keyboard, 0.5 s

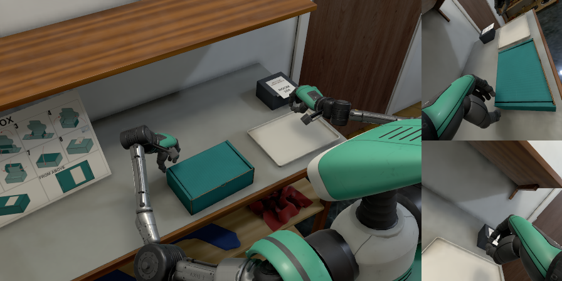R 270 971 1149, -29 84 45, -37 -53 76, 0, tips 16 39 122, 17 53 122, 7 44 72, -10 40 64, -21 39 58. L -133 981 896, 0 100 1, -49 1 -87, 31, tips 15 -24 124, 21 -70 126, 4 -70 125, -13 -71 122, -27 -72 109. Base. Camera 1110, 0 70 71, 100 1 0

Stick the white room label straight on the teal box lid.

R> d50 f20 w86 i4 e2 j3 z9 thumb -1 -6 2 index -1 8 2 middle -1 0 2 ring 0 0 2 little 0 0 1
